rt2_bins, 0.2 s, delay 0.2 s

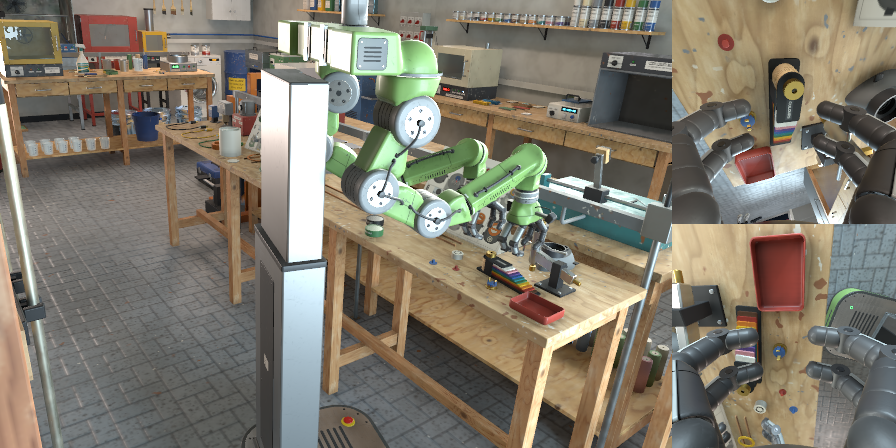R 477 -182 985, 13 1 -99, -96 -24 -13, 40, tips 18 -28 130, 18 28 131, -18 28 131, -18 -28 130. L 509 20 956, 28 -12 -95, 95 17 25, 57, tips 19 36 136, 18 -37 137, -18 -37 137, -18 37 137. Base. Camera -502 -1263 1574, 35 86 -37, 93 -36 5

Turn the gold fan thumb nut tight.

0 128 128 128 128 128 128 174 128 128 128 128 128 128 128 128 128 128 128 128 128 128 128 128 128 128 139 128 128 128 128 128 128 128 128 128 128 128 128 128 128 128
